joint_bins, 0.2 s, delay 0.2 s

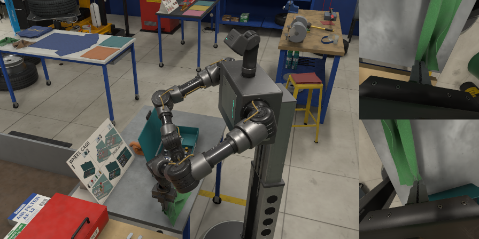R joints 72 -5 -115 89 -67 -18 -58, 386 10 910, 0 0 -100, 88 -47 0, 2. L joints 71 22 -106 91 -66 -18 39, 469 169 910, 0 -1 -100, -88 47 0, 2. Torso joints 932. Base. Camera 557 1325 2168, -12 -83 -54, -99 15 -2

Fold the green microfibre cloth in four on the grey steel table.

134 127 131 137 123 132 139 2 133 131 131 140 121 130 137 2 128 128 128 128
